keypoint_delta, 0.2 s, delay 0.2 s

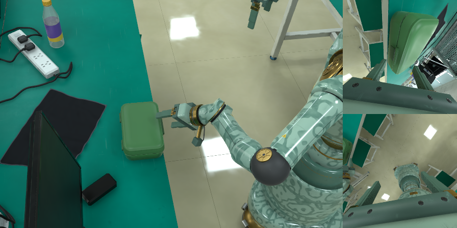R 327 738 1018, 0 100 0, 57 0 82, 110. L 34 1002 775, -72 61 32, -67 -74 -9, 71. Camera 1089, 4 78 62, 100 -5 0

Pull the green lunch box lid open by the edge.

R500500500 L472516495499499500498499500
